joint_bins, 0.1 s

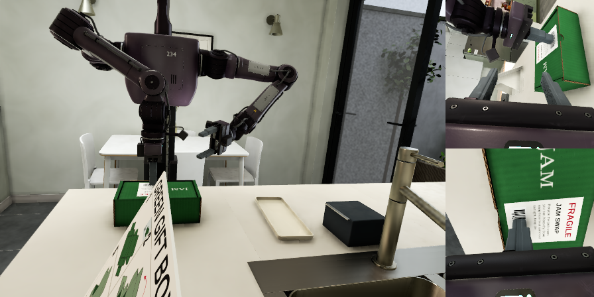R joints 101 8 -122 89 -59 11 80, 473 -18 89, 0 0 -100, 100 1 0, 0. L joints 62 83 -122 130 34 8 -29, 405 135 185, 67 -72 -16, -24 -1 -97, 69. Torso joints 884. Base. Camera 1302 9 388, -95 21 -22, 20 98 7

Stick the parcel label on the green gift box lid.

137 137 128 139 126 132 129 93 128 128 128 128 128 128 128 161 128 128 128 128
